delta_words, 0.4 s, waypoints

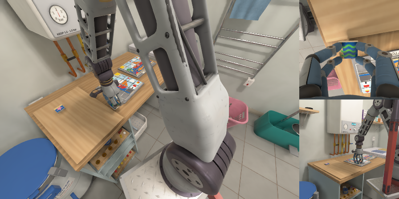R -197 473 392, 1 100 0, -73 0 69, 29, tips 18 -23 146, 18 22 146, -18 22 146, -18 -25 146. Base. Camera 1345, 0 75 66, 100 0 0

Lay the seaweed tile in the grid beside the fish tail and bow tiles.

R left 6 down 2 away 78 cw 45 close 15t500507498i500488496m500487496r500515496 B500500500
